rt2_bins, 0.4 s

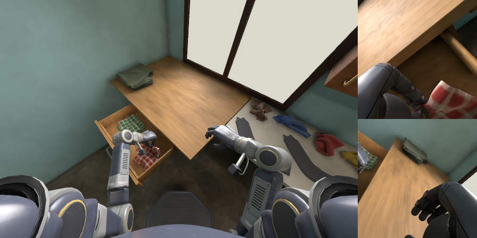R 361 -148 923, 28 19 -94, 77 54 34, 31, tips 15 24 124, 21 70 125, 4 70 125, -13 70 121, -28 72 109. L 442 166 716, 0 0 -100, -71 71 0, 0, tips 15 -33 124, 24 -48 125, 7 -47 125, -10 -43 56, -22 -42 51. Base. Head 0 52. Camera 107 0 1408, 62 0 -79, 0 -100 0

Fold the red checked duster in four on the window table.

0 128 128 128 128 128 128 170 128 128 128 128 128 128 128 128 128 128 128 128 128 128 128 127 129 132 128 128 128 255 128 128 128 128 128 128 128 128 128 128 128 128 128 128 128 128 128 128 128 128
